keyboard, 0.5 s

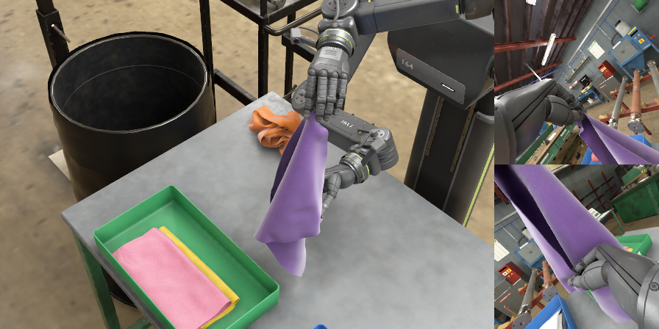R 122 917 752, -23 18 -96, -97 -3 23, 0, tips 12 33 106, 17 43 106, 3 40 106, -11 38 103, -23 40 92. L 100 689 774, -17 75 -63, 20 66 73, 0, tips 13 -36 105, 20 -41 105, 2 -39 105, -11 -38 102, -24 -40 92. Base. Camera 1975, -1 72 69, 100 1 0

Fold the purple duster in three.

R> d1 r16 w39 i8 q5 j10 L> d1 f4 s21 e5
